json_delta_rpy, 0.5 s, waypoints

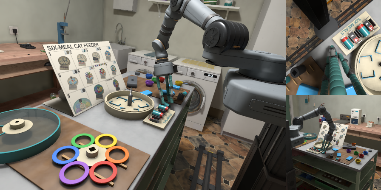R 385 -143 45, -37 19 -91, -1 98 21, 40. Base. Camera 212 685 409, 33 -86 -39, -90 -41 13

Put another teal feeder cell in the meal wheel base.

{"arm": {"position": {"x": 0.0, "y": 0.2, "z": -13.0}, "rotation": {"roll": -0.3, "pitch": 0.0, "yaw": -0.1}}, "base": {"forward": 0.0, "left": -0.2, "turn_left": 0.0}}
